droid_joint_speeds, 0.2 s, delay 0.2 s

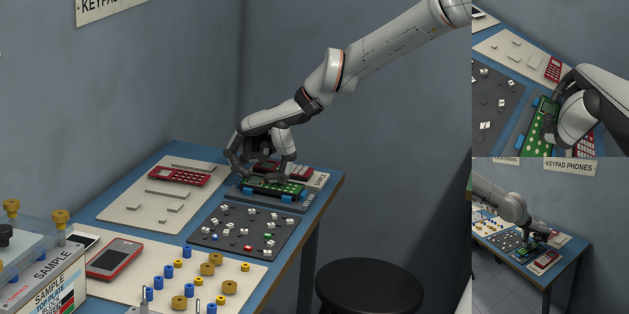R joints 17 14 114 40 27 -65, 649 -87 28, 3 10 -99, 100 6 3, 15, tips 24 41 155, 25 92 157, 9 63 91, -14 60 81, -31 59 74. Torso joints 425. Base. Camera 41 1292 705, 40 -83 -38, -89 -45 5

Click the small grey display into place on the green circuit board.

[0.00, -0.01, 0.00, -0.03, 0.01, 0.03, 0.88, 0.000, 0.000, 0.000, 0.000, 0.000, 0.000, -0.005, -0.003, 0.019, 0.000, -0.003, 0.006, 0.002, -0.005, 0.012, 0.000, 0.000, 0.000, 0.00]
